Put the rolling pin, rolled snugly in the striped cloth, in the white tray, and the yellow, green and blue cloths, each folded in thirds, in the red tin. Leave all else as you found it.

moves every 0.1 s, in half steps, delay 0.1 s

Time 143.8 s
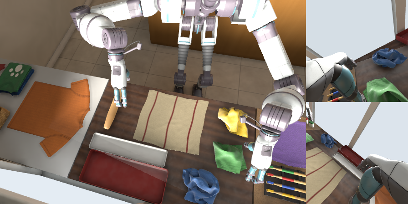C562 R459697370500600500489499401119t521486652i530630654m506630655e396683482 L591719289499600500513500599119t522514652i530370654m506370654e667725380

hold
R500494500e500492500 L500494500
R500480500e499476503 L500480500e485496502
R500462500e500460504 L500460500e474486503
R498448501e501454502 L498446501e471474503
R498440501498500501500e502458496 L500438500e475462501
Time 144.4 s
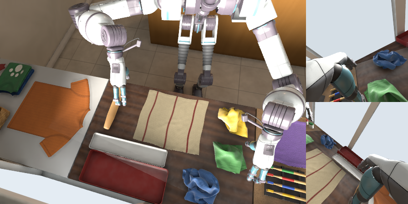C562 R459692370500600499489499401119t521486652i530630654m506630655e396679482 L591713289499600500513500599119t522514652i530370654m506370654e664724380

R500444500e502460496 L500442500e479462500
R502450499e502460496 L500448500499500498500e483462503
R500454500e502460499 L502456499e487464505
R500456500e503460501 L500456500e485464506
R500458500e501458502 L500458500500500500500e486464508
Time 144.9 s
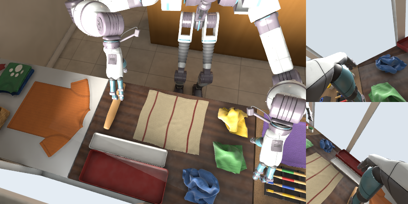C562 R459677370499600499489499401119t521486652i530630654m506630655e396666481 L592698288500600500513500599119t522514652i530370654m506370654e658713381

R500462500e502456503 L500464500e485466511
R500474500502500499500e501456509 L500478500e485474513
R500492500e501474506 L498496501e484492512
R500502500e501492502 L498506501502500499500
Re500502500
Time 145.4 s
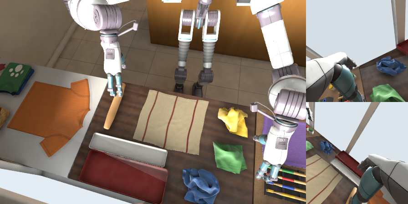C562 R459672370500600500489500401119t521486652i530630654m506630655e397658482 L591694289499600500513500599119t522514652i530370654m506370654e655708384

hold
hold
hold
B498498498
B494492493
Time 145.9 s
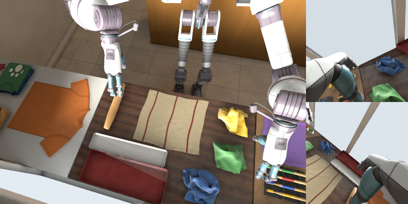C562 R459672370500600500488500401119t521486652i530630654m506630655e396658483 L591694289500600501513500599119t522514652i530370654m506370654e655708384

B487484485
B480477477
B474471471
B471467468
B471467468
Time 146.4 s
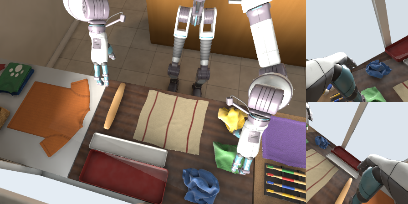C562 R442672387500600500482500402119t521486652i530630654m506630655e389659500 L568694297499600501519499598119t522514652i530370654m506370654e641708387

R502500499 B473469471
B477474475
B483481482
B491490489
hold
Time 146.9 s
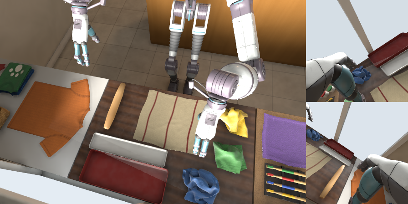C562 R420672414500600499473499404119t521486652i530630654m506630655e376658534 L537693313500600500528500596119t522514652i530370654m506370654e615708396

hold
hold
hold
hold
hold
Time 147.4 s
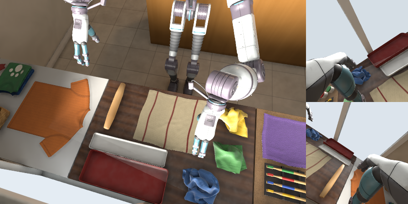C562 R420672413500600500473499404119t521486652i530630654m506630655e376659534 L538694312500600501528500596119t522514652i530370654m506370654e616708396

hold
hold
hold
R502500499
R504502500500500496500
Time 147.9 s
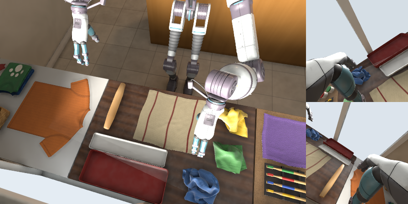C562 R420672413500600500473499404119t521486652i530630654m506630655e376659534 L538694312500600501528500596119t522514652i530370654m506370654e616708396

R511506498499500491500
R520508498499502487500
R528512496501502481500
R534514494500502477500
R538514494502504471500e501504502
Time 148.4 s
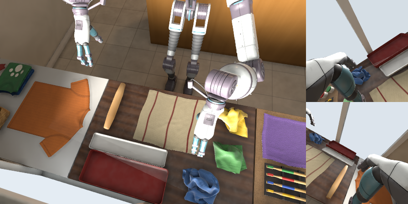C562 R425674412510599500472502404119t521486652i530630654m506630655e376659534 L538693312500600501528500596119t522514652i530370654m506370654e616708396

R545514495502504467500e500502504
R553512495503506461500e500504507
R557512495505508456500
R560504493504510451500
R563504494506512446500e504510507
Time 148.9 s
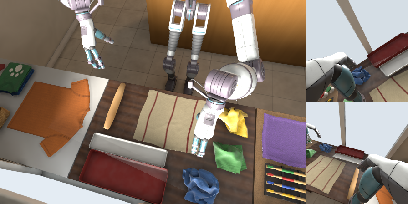C562 R439677411541591501470514406119t521486652i530630654m506630655e377661534 L538693312500600500528500596119t522514652i530370654m506370654e616708396

R563496494509514439500e503510510
R562490492511518436500e503510510
R558484489514520432500e503512510
R554476485518522427500e503512510
R546470483522526423500e505514509
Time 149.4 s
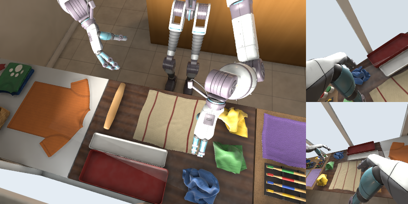C562 R457673409582557499472539413119t521486652i530630654m506630655e377665536 L538693312500600501528500596119t522514652i530370654m506370654e616708396

R535464477526528421500e503512512
R522462474531532418500
R504460467534534416500
R490464462537534412500e506518515
R471468454539536408500e506518515
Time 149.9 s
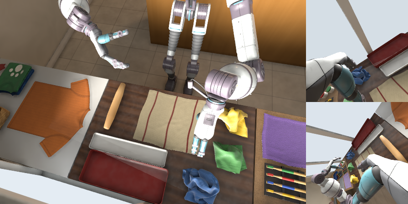C562 R463660401596486478496576436119t521486652i530630654m506630655e379670539 L538693312500600501528500596119t522514652i530370654m506370654e616708396

R455474445539538408500e507522512
R439478434532538408500e510538501
R427482422522540411500e514556488
R419494413514542416500e519574473
R418506406508544426500e524584458
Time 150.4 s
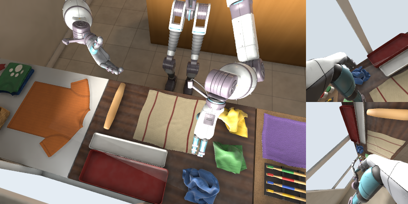C562 R446652382549435443541576449119t521486652i530630654m506630655e382681538 L538693312500600500528500596119t522514652i530370654m506370654e616708396

R423528403510544434500e530588444
R436552401516544440500e534586434
R450578402524542442500e537582428
R472600403532538447500e539574420
R494622409541532451500e541568419
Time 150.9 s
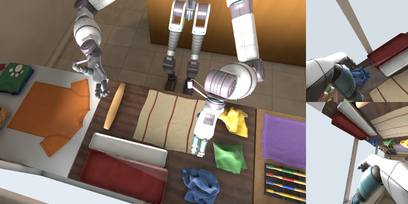C562 R427667356489435425557558442119t521486652i530630654m506630655e390702521 L538693312500600500528500596119t522514652i530370654m506370654e616708396

R517628417547526454500e543558415
R529624430552522458500e539544415
R530606444552518463500e532528419
R517586462552518463500e522512430
R504562479551518464500e512496437
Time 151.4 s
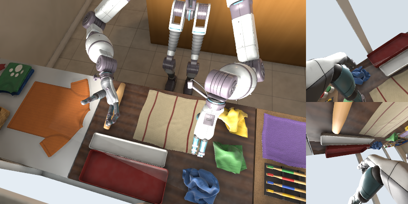C562 R430695340459475412567557453119t521486652i530630654m506630654e398712505 L538694312500600501528499596119t522514652i530370654m506370654e616708396

R493554495551520461500e506488446
R484550509552520458500e503484452
R480552521554522453500
R480554530554520453500
R483548538549520453500
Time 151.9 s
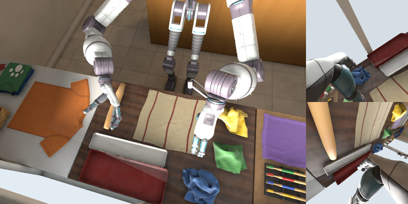C562 R427712342446531422580549465119t521486652i530630654m506630654e400710493 L538693312500600500528500596119t522514652i530370654m506370654e616708396

R486540543547518454500
R492530546544516456500
R497518548543514459500
R503512549541512463500
R505502548539510464500
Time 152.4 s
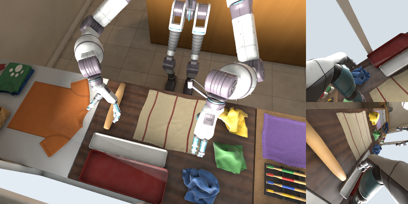C562 R426723354458575450590530469119t521486652i530630654m506630654e399706489 L538693312500600500528500596119t522514652i530370654m506370654e616708396

R508496546537508467500e493482488
R507488544533506469500e491480489
R508484542531504473500
R507480540529504474500
R508480537526502478500
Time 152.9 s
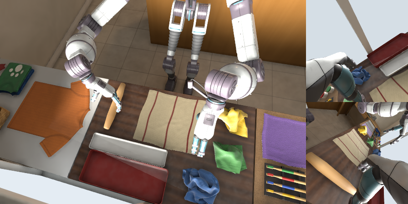C562 R430721368481596479595512471119t521486652i530630654m506630654e397702486 L538693312500600501528500596119t522514652i530370654m506370654e616708396

R505480532523502480500
R503478529520500482500
R503480526517500486500
R504482523514500488500
R504486519513500490500
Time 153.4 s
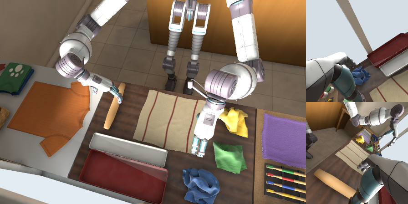C562 R432716377495600495596503473119t521486652i530630654m506630654e397701485 L538693312500600501528500596119t522514652i530370654m506370654e616708396

R501488513509498492500
R501492509508498493500
R500494504
hold
hold
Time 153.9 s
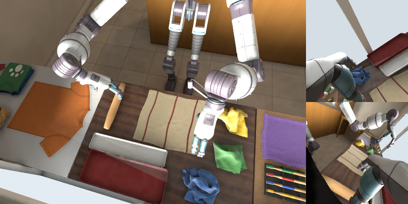C562 R432714379500600500596500474119t521486652i530630654m506630654e397700484 L538693312500600501528500596119t522514652i530370654m506370654e616708396

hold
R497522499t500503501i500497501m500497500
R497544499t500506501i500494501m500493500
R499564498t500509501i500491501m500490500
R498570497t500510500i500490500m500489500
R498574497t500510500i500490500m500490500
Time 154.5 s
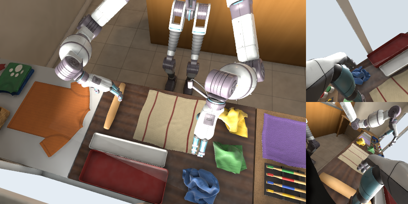C562 R432723379500600500596500474107t522494653i530621655m506622654e398704486 L538693312500600501528500596119t522514652i530370654m506370654e616708396

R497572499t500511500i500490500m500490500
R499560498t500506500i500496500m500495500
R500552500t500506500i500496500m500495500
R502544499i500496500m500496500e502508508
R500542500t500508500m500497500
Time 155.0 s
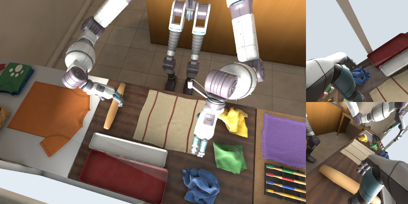C562 R431737378500600500596500474085t522506653i530611655m506611654e400708489 L538693312500600501528500596119t522514652i530370654m506370654e616708396

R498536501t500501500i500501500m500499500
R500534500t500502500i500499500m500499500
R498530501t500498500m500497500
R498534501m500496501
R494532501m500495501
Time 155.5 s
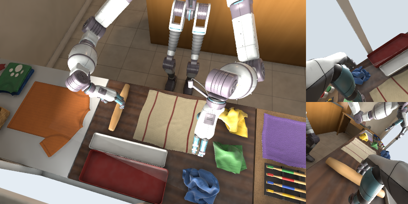C562 R432744378502600499596498474080t522510653i530610654m506611654e401710490 L538693312500600500528500596119t522514652i530370654m506370654e616708396

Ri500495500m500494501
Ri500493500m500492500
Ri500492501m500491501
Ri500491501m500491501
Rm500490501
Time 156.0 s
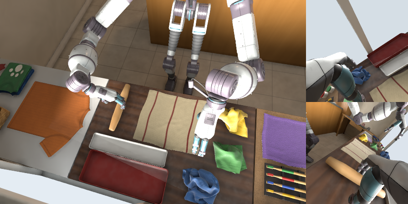C562 R433745378504600498596496474082t522509653i530611654m506611654e401711490 L538693312500600500528500596119t522514652i530370654m506370654e616708396

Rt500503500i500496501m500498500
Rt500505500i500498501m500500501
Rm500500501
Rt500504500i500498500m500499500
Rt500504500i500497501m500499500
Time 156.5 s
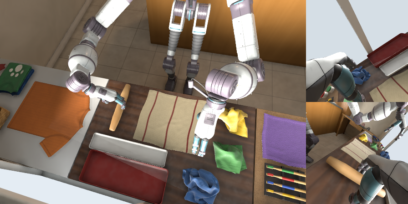C562 R433745378504600498596496474083t522513653i530615654m506616654e401711490 L538693312500600500528500596119t522514652i530370654m506370654e616708396

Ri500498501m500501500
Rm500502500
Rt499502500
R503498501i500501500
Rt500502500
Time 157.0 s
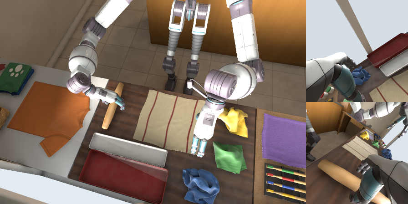C562 R431748378500600500596500474078t521516653i529613655m506616654e401711490 L538693312500600500528500596119t522514652i530370654m506370654e615708396

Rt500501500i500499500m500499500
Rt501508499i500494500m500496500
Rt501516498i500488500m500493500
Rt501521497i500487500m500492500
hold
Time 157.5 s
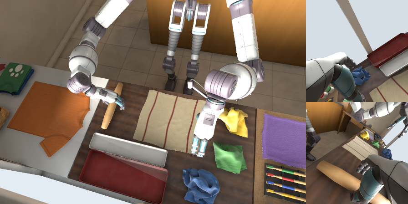C562 R431748378500600500596500474067t522522653i529608655m506612654e401711490 L538693312500600500528500596119t522514652i530370654m506370654e615708396

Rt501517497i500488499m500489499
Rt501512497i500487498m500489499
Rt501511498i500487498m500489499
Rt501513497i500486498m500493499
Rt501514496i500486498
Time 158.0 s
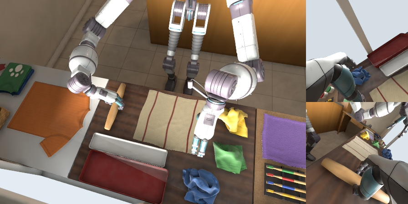C562 R432748378500600500596500474039t523539651i530597654m506598654e401711490 L538693312500600501528500596119t522514652i530370654m506370654e616708396

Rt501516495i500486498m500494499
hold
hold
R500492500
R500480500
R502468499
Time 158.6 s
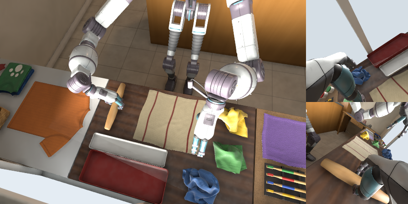C562 R432747378500600500596500473036t522539651i530595654m506597653e401711490 L538693312500600501528500596119t522514652i530370654m506370654e616708396

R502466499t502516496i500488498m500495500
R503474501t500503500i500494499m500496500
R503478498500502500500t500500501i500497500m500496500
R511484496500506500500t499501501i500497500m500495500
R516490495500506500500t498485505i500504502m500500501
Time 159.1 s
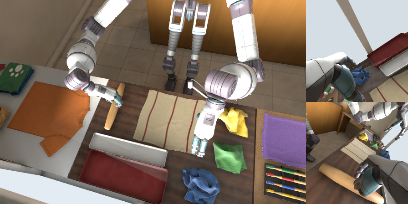C562 R433739378500600500596500472011t523554648i530581652m506588653e400708489 L538693312500600501528500596119t522514652i530370654m506370654e616708396

Rt498489505i500502502m500498501
Ri500500502m500497501
Rt500499502
R500500500t500502501i500495500m500496501
Rt500503500i500494500m500496500
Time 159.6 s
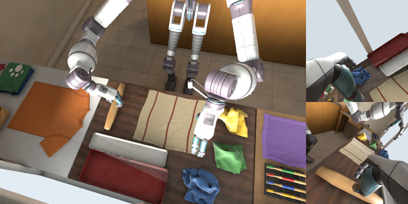C562 R434739378500600500596500471020t521543653i530582655m506584654e400709489 L538693312500600501528500596119t522514652i530370654m506370654e616708396

Rt500505500i500494500m500495500
Ri500494500m500495500
Rt500504500i500494500m500495500
Rt500504500i500494500m500495500
Rt500504500i500494500m500495500
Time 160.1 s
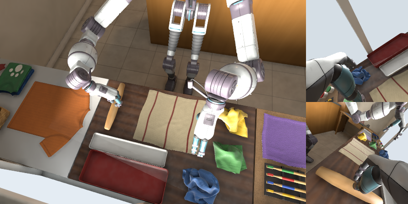C562 R434739378500600500596500471005t521549653i530572655m506576655e400709489 L538693312500600501528500596119t522514652i530370654m506370654e616708396

Rt500494500i500502500m500497500
Rt500489500i500507500m500502500
R497500499t500486500i500511500m500507500
R496500500500498500500t500487500i500511500m500510500
R496500500t500488500i500511500m500511500
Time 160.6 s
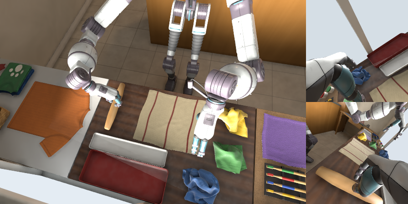C562 R434739378500600500596500471023t521537654i530580655m506580654e400709489 L538693312500600501528500596119t522514652i530370654m506370654e616708396

R496500500500498500500t500488500i500511500m500511500
R495500499500498500500t500489500i500511500m500511500
Rt500488500i500511500m500511500
R497500499500498500500t500488500i500511500m500511500
R496500500t500488500i500511500m500511500
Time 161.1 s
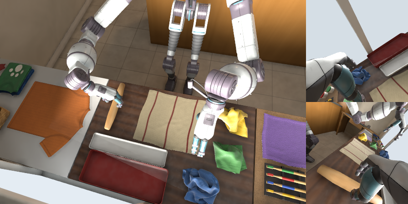C562 R433739377500600500596500472054t521521654i530595655m506596655e400708489 L538693312500600501528500596119t522514652i530370654m506370654e616708396

R495500499500498500500t500489500i500511500m500511500
R495500499500498500500t500491500i500509500m500508500
hold
R496502500501498502500
hold
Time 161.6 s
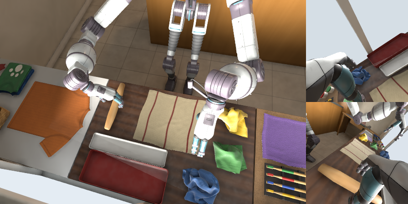C562 R432739377500600500597500474082t521507654i530609655m506609655e400708488 L538693312500600501528500596119t522514652i530370654m506370654e616708396

R497500499500498500500
hold
hold
R498502501
R498508501
R498514501
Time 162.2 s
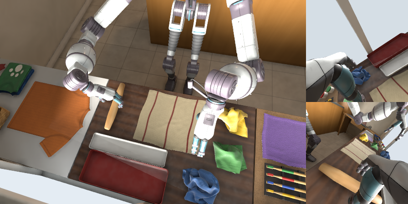C562 R431739377500600500597500475082t521506654i530609655m506609655e400708488 L538693312500600501528500596119t522514652i530370654m506370654e616708396

R500522500
R500526500
R500530500
R500530500
R500530500
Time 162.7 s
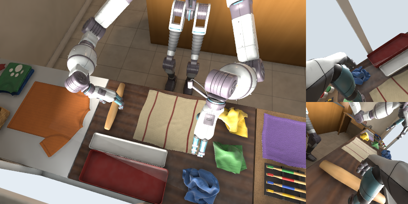C562 R431745377500600500597500475082t521506654i530609655m506609655e401710489 L538693312500600501528500596119t522514652i530370654m506370654e616708396

R500526500
R500520500
R500516500
R500510500
hold
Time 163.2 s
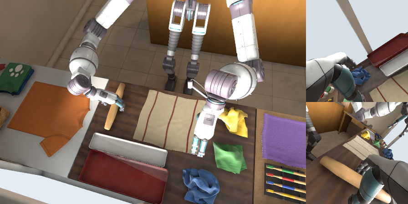C562 R431750377500600500597500475082t521506654i530609655m506609655e402712489 L538693312500600501528500596119t522514652i530370654m506370654e616708396

hold
R500504500
R500510500
hold
hold
hold
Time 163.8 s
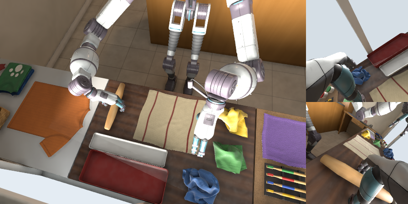C562 R431752377500600500597500475082t521506654i530609655m506609654e403712489 L538693312500600501528500596119t522514652i530370654m506370654e616708396

Rt500502500i500499500m500496500
Rt500504500i500497500m500495500
Rm500495500
Rt500503500i500497500m500495500
Rt500503500i500497500m500495500
Rt500503500i500497500m500495500
